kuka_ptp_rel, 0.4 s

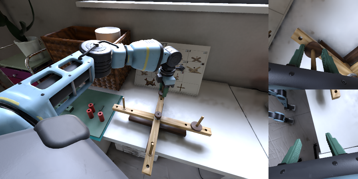R joints 111 45 -66 92 102 -97 -63, 533 -211 181, -13 33 -93, 93 37 0, 62. L joints 124 25 -103 59 98 -81 -9, 660 225 86, 0 0 -100, -67 -74 0, 43. Torso joints 337. Base. Head 39 41. Camera 202 53 510, 58 48 -66, 64 -77 0

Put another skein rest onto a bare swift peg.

L: PTP_REL {A1 -0.06, A2 -0.03, A3 0.00, A4 -0.07, A5 -0.04, A6 0.05, A7 -0.04}
L: GRIP(59.6)
